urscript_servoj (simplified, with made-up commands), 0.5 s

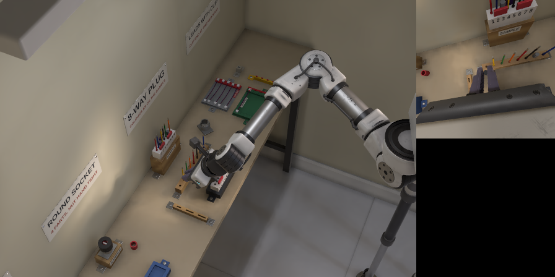R joints 54 101 -102 113 -126 70 90, 829 -38 96, 60 -21 -77, -33 -94 -1, 10. Torso joints 615. Camera 596 928 1534, 10 -61 -79, -99 -13 -3
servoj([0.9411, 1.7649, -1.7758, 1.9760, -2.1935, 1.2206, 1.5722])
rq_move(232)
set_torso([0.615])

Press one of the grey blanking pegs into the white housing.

servoj([1.1562, 1.8018, -1.7857, 2.2625, -2.2555, 1.2336, 1.6610])
rq_move(254)
